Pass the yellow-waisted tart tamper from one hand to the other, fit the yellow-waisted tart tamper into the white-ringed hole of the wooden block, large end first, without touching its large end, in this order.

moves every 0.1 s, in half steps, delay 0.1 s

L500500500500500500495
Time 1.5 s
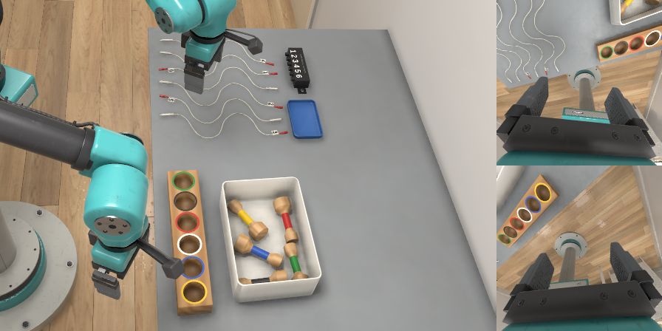C553 R472730362501600500467500406094 L499727476499600501468500405094

L507510489500504500500
L519526474499510503486
L531544455497518503500
L541556441497524503478
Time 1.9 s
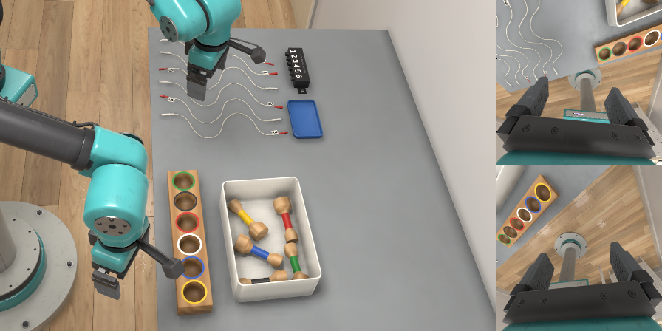C553 R472730362501600500467500406094 L502731473498600500463499407089

L546566433498528505500
L547568430498528505487
L547568430497528503500
L548566432497528503490
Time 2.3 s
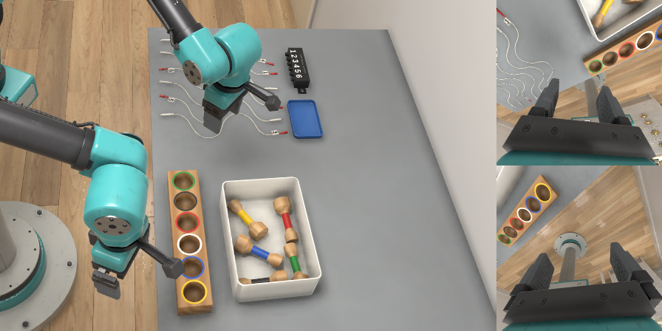C553 R472730362501600500467500406094 L512745458494600499445496417062

L548568432498528505500
L547570430495528504491
L547568430495528504500
L548566432497528503496
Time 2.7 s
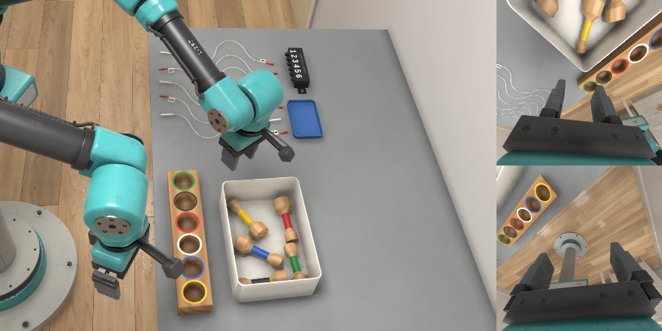C553 R472730362501600500467500406094 L523759443490599497428491431044

L541558441497524503500
L530544458499518503500
L517524475498510501500
L507510489
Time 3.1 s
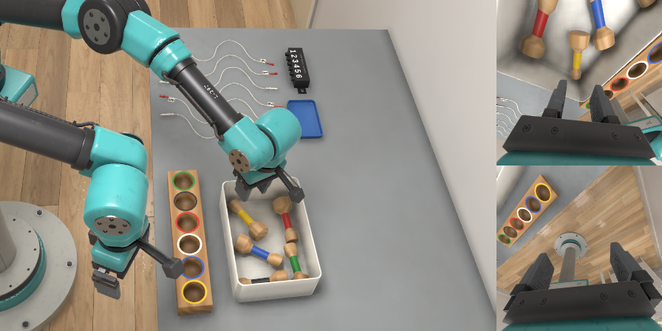C553 R472730362501600500467500406094 L530770432487599498418488443040

hold
L500500500500500500500
hold
L500500500
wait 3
L498518501500496500500
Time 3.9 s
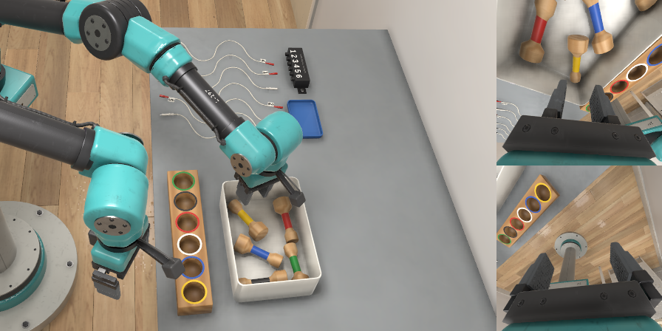C553 R472730362501600500467500406094 L531771431487599497418488444040

L494538502500492500500
L492558501500490500500
L494570500500490500500
L497574499500494500500
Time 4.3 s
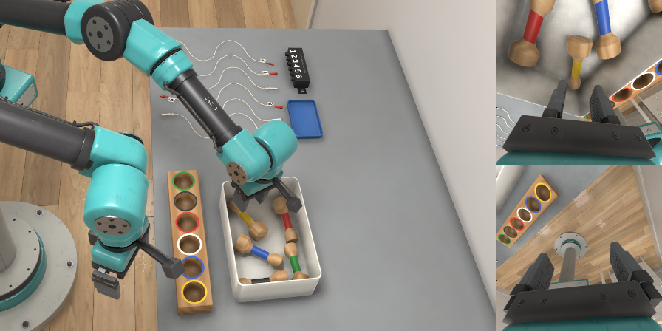C553 R472730362501600500467500406094 L530780431487599497421488439040

L501568497
L501554497
L501542497
L501526497
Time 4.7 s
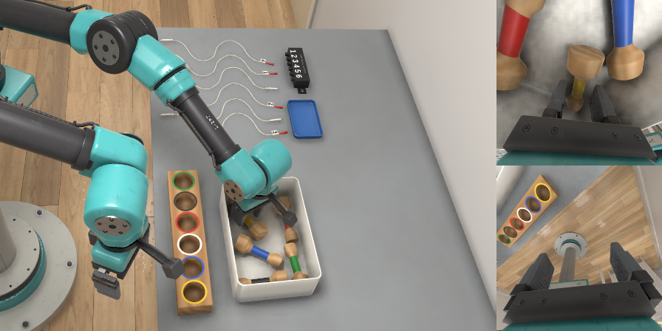C553 R472730362501600500467500406094 L530794431487599496422488438040

L502518499
hold
hold
L500498500500498500460
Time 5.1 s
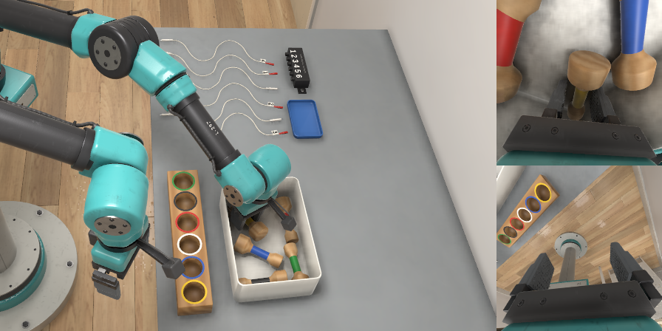C553 R472730362501600500467500406094 L530797431487599496422488438040

L500500500
hold
hold
hold
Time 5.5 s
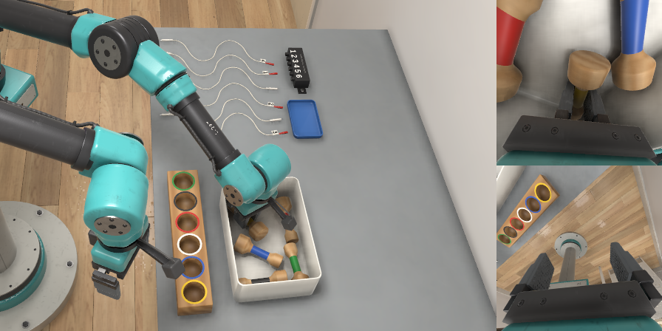C553 R472730362501600500467500406094 L530797431487599496423488437019

hold
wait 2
R504504511508502497497 L501480496
R507510525517502494500 L501458491
R511514538524504489494 L503436484
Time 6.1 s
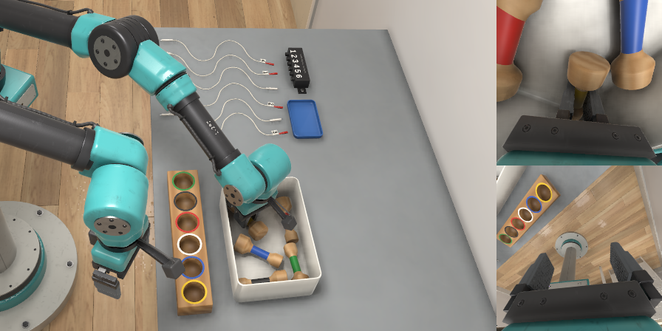C553 R473731363501600502466502406093 L530795431487599496423488437017

R514516546528506488490 L502426482
R514518550532506489500 L502414480
R514520552534504488495 L500414481501500502500
R515518550533504486500 L488420479496492508500
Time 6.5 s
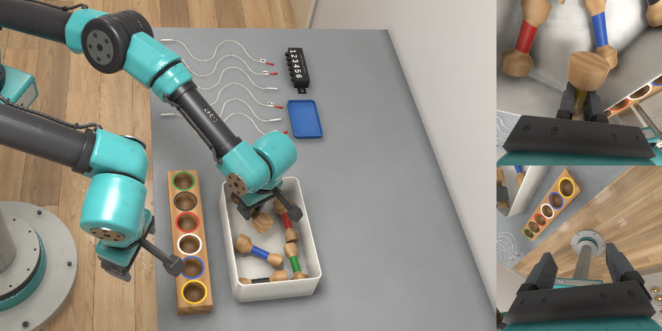C553 R475734373510597522464524410081 L530780427487599496423488437017

R515518550533506486495 L472430476492486513500
R514516550534506488500 L463446479489482517500
R514516550534506488495 L457462481486478520500
R514514550534506488500 L455472482486476520500
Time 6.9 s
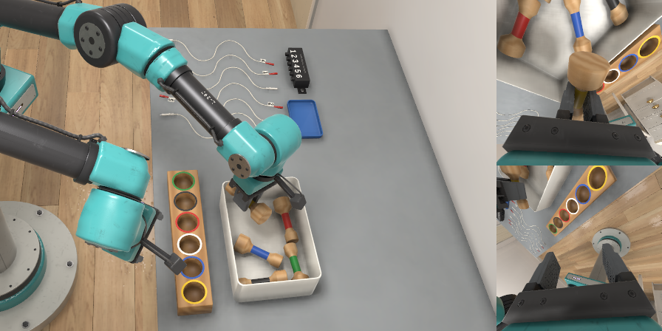C553 R479738384520588544464548420071 L525765422480597490430479432017

R515516550534506488495 L454478484486476520500
R515516548533506486500 L455482486486478522500
R515514548533506486494 L457482486486478522500
R513514548534504488500 L456482484486478520500
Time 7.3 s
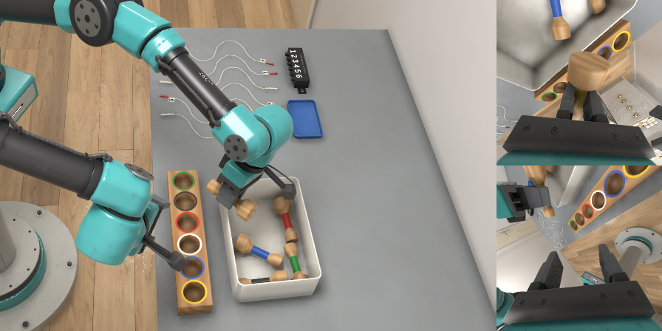C553 R482742395530572562467569436061 L516760419469592476447462424017

R513516548534504488495 L457482486486478520500
R512514547533506486500 L457482486486476520500
R513514544531506487500 L459482487488478519500
R511510536526504491500 L466486489491482516500
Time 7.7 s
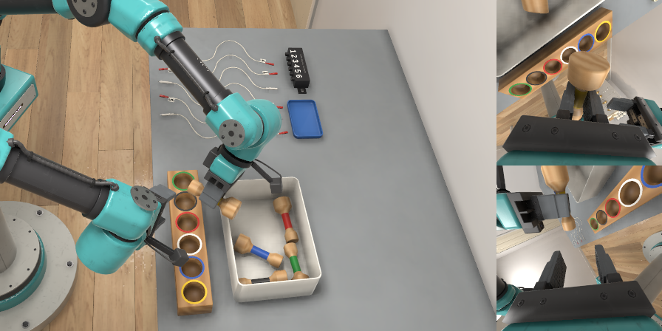C553 R485745405538552576472585456050 L506756415461583461467448421017

R507508525519502493500 L478492491493488511500
R502504512509502497500 L490494495496494506500
R501502504504502499497 L496498499
R500500500502500499497
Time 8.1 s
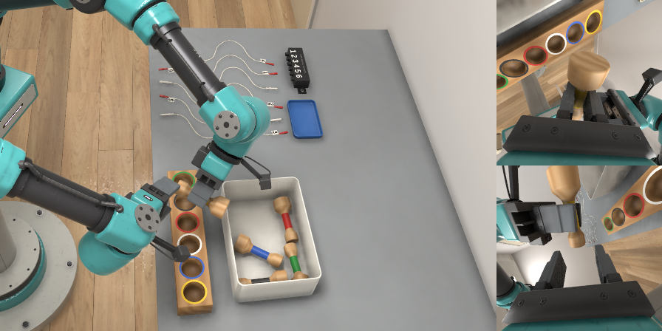C553 R487746411543539582476592469050 L501753413459578453480441422017

hold
hold
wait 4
R505502509
R513506519
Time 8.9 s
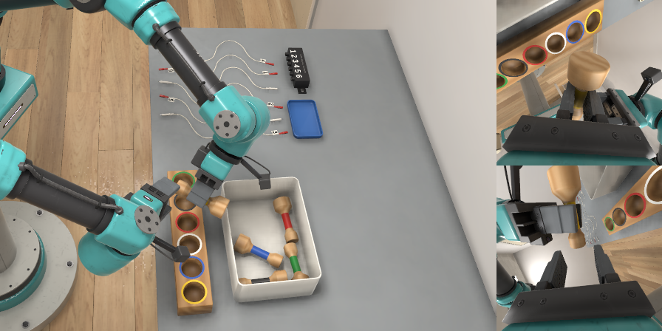C553 R487746411543538582476592470047 L501753413458578453480441422017

R518510526
R519512529
R517510530
R513510525
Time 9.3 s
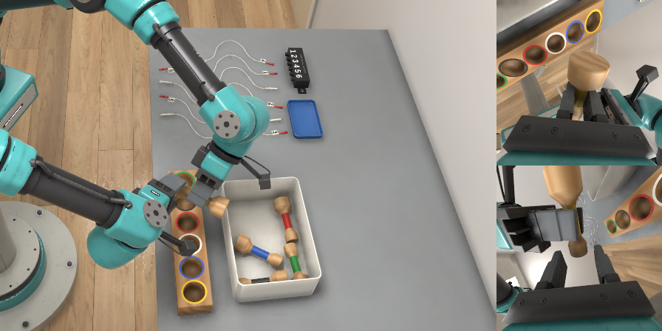C553 R490748416543538582476592470047 L501753413458578453480441422017

R509510518
R507506513
hold
R501500502
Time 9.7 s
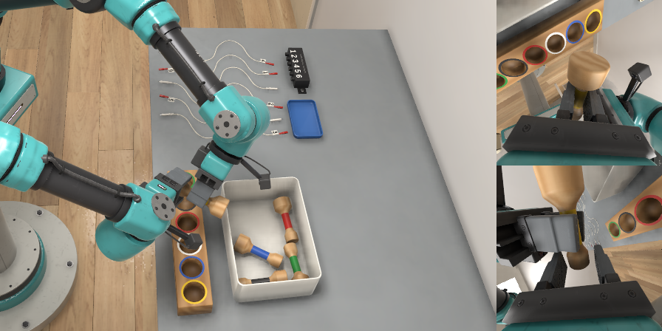C553 R492750420543538582476592470047 L501753413458578453480441422017

R500500500500500500471
hold
hold
hold
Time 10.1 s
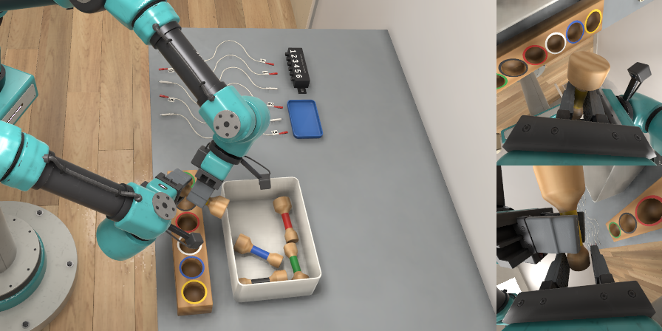C553 R493750420543538582476592470033 L501753413458578453480441422017

hold
hold
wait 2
L500500500500500500523
hold
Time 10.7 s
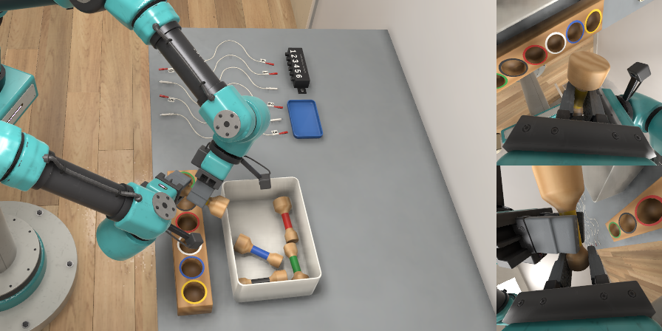C553 R493750420543538582476592470029 L501753413458578453480441422018

hold
hold
hold
hold
L506490506
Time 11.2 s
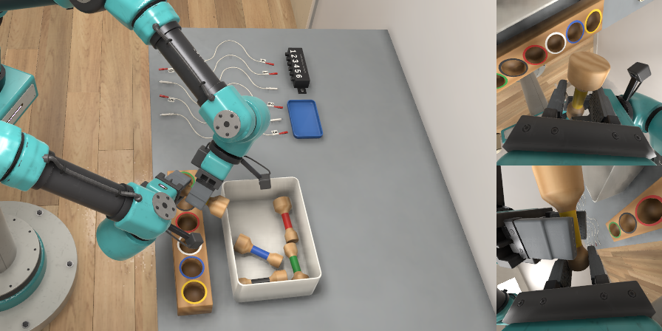C553 R493750420543538582476592470029 L501753413458578453480441422040

L515472518
L530452532
L544440542
R500500500501502504500 L562442544
